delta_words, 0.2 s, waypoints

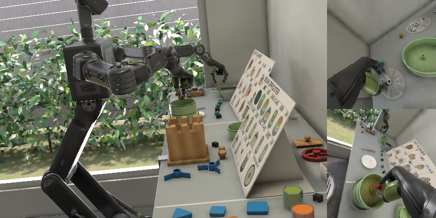R 27 423 1776, 0 100 0, 55 0 84, 6, tips 15 31 124, 16 60 126, 7 45 62, -10 43 56, -22 42 51. L 264 524 2452, -1 100 0, -99 -1 -12, 34, tips 15 -23 124, 23 -71 126, 6 -71 125, -10 -40 66, -21 -39 59. Base. Camera 583, -3 26 97, 99 13 0

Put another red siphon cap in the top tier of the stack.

R down 20 cw 1 close 6t500511497i502487496m500500500r500499500l501499501 L left 5 down 25 tipaway 0 close 1t500500500i500500500m500500500r500500499l500500501 B500500500
